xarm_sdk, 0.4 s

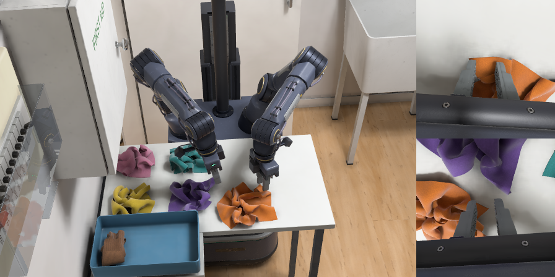R 519 -47 949, 0 18 -98, -98 -20 -4, 24. L 525 104 910, 0 -1 -100, 93 38 0, 26. Base. Camera 1709 -53 2169, -75 -1 -66, 3 100 -5
right.set_servo_cartesian([518.7, -47.0, 948.5, -177.7, 10.0, -78.1])
right.set_gripper_position(186)
left.set_servo_cartesian([525.0, 104.1, 909.8, -179.9, 0.9, 112.1])
left.set_gripper_position(202)
base.move(0.0, 0.0, 0.0)

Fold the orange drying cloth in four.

right.set_servo_cartesian([518.6, -46.8, 948.5, -177.7, 9.9, -78.1])
left.set_servo_cartesian([525.0, 99.7, 893.6, -180.0, 0.6, 113.8])
base.move(0.1, 0.0, 0.0)
